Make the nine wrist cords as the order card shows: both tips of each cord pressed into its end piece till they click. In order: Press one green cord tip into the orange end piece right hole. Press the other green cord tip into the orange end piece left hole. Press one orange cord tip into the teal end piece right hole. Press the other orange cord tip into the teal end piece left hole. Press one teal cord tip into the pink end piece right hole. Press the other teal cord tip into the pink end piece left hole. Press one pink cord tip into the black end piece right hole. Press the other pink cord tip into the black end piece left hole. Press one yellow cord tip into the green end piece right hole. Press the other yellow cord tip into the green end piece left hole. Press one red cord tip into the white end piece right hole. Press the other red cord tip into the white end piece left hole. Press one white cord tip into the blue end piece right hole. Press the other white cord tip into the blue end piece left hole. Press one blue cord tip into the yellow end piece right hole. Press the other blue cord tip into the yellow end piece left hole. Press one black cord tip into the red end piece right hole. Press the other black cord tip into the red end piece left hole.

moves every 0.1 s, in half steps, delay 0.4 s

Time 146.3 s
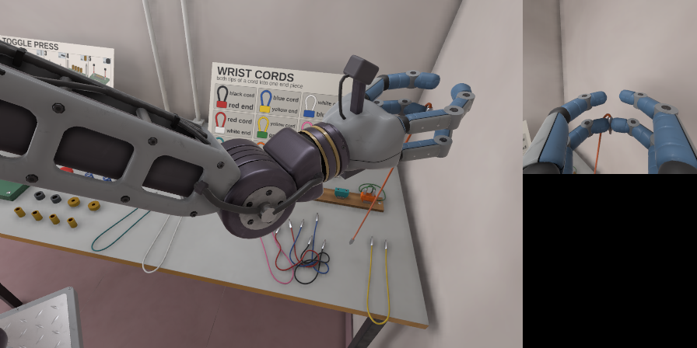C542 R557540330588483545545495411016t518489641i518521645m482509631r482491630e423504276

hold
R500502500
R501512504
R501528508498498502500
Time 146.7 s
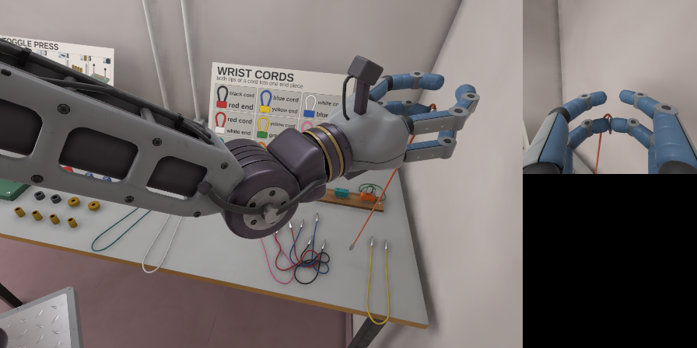C542 R557539330588483545544495411016t518489641i518521645m482509631r482491630e424504276

R503554520497496507500
R508574535497492509500
R520578568497488507500
R526566593499484504500
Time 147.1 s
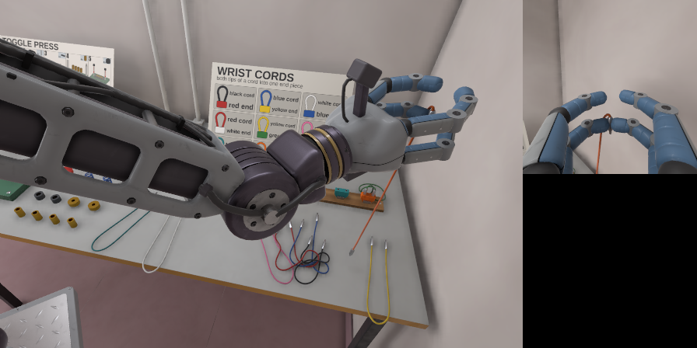C542 R557541330588483545544495411016t518489641i518521645m482509631r482491630e424504277

R532548614502482500500
R533534620503482495500
R534526626503482491500
R532522626505482491500
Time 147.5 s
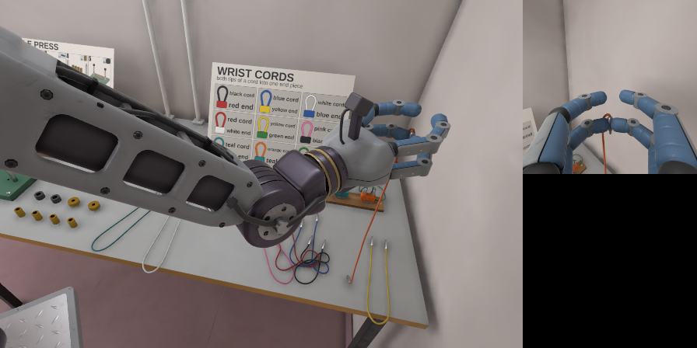C542 R560555340586488550550495414016t518489641i518521645m482509631r482491630e433506280

R534522626506482489500
R534520626508482488500
R534522626508484486500
R531526621508486486500
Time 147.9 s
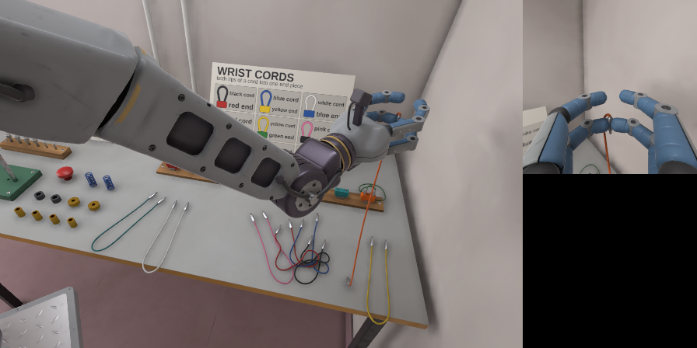C542 R566562365578485560560495420016t518489641i518521645m482509631r482491630e449513291

R526556595505488493500
R517586562502490500500
R509612529497494507500
R502624510493498509500
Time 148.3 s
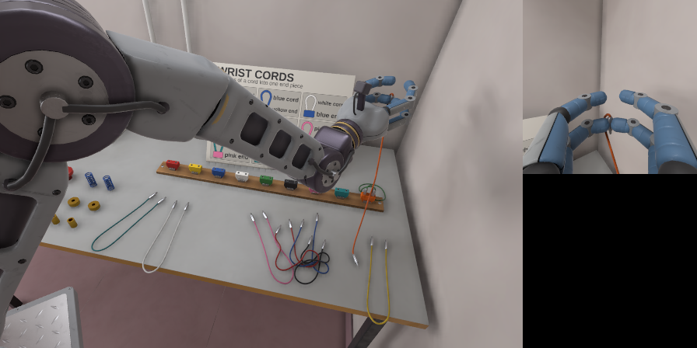C542 R573566391569475568568493427016t518489641i518521645m482509631r482491630e463524305

R500630500492498512500
R500632498490498514500
R497632496491500516500
R491628493489500516500
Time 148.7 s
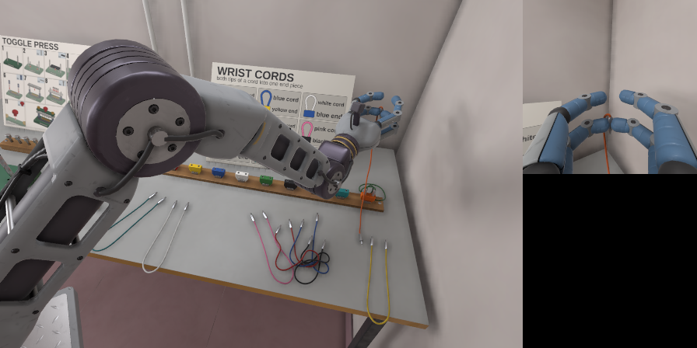C542 R576584403566476571573494431016t518489641i518521645m482509631r482491630e474538316

R477610486489500516500
R468584477489500516500
R466554479492500514500
R477532486493500509500
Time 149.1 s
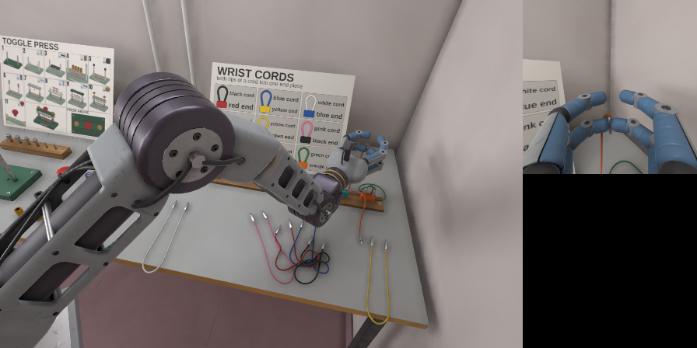C542 R575611402567487573573497432016t518489641i518521645m482509631r482491630e481548320

R489512494
R495504497
hold
hold
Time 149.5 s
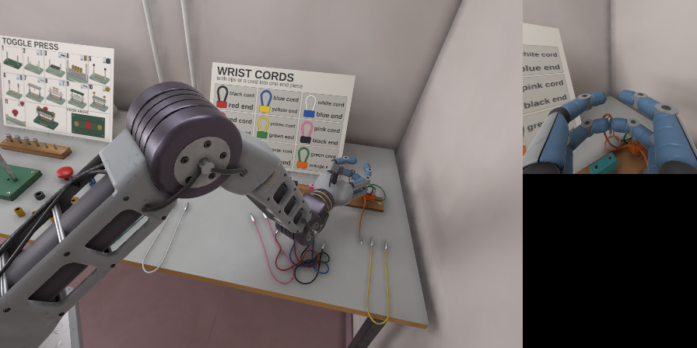C542 R570627399568498574574500432016t518489641i518521645m482509631r482491630e482551321

hold
hold
hold
hold
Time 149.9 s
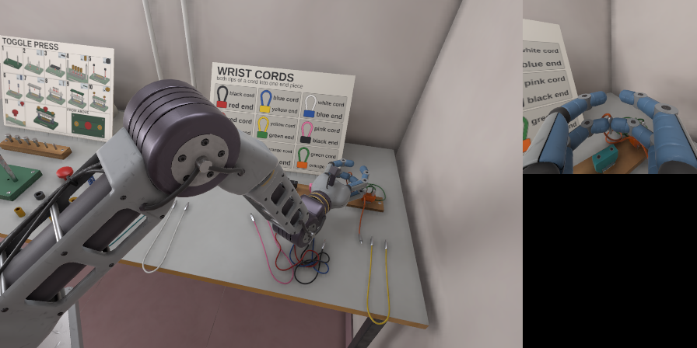C542 R569628398568500574574500432016t518489641i518521645m482509631r482491630e482550321

hold
R499512496
R497524492
R497528494
